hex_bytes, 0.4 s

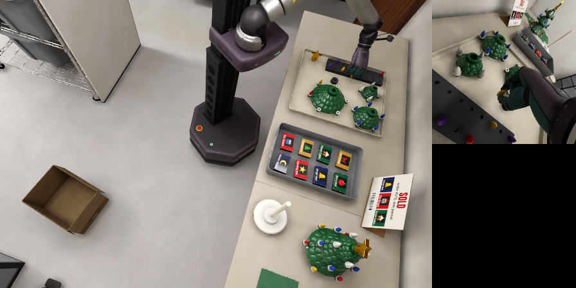R 750 1031 871, 0 100 0, -15 0 -99, 1, tips 15 36 124, 16 60 125, 6 44 72, -10 40 63, -21 39 57. Base. Camera 1953, 4 91 41, 100 -5 0

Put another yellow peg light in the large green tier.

794C7F7FA800800800FFF8008008008008008008018027DC8017FE7DE8078077E0800800800
